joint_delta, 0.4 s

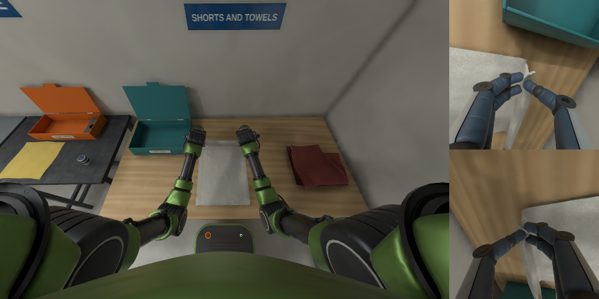R joints -16 11 94 -20 -53 -153, 639 -107 91, 26 1 -97, -96 10 -25, 0, tips 0 -6 141, 12 8 144, -12 8 144. L joints -12 9 95 -19 -53 -155, 636 143 90, 26 1 -97, 96 14 26, 0, tips 0 7 142, 12 -9 145, -12 -10 145. Torso joints 662. Base. Head 0 58. Camera 103 0 853, 53 0 -85, 0 -100 0

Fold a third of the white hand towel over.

R468375621423566572500t500519489i500484491m500482491 L472373620432574565500t500480489i500518491m500519491
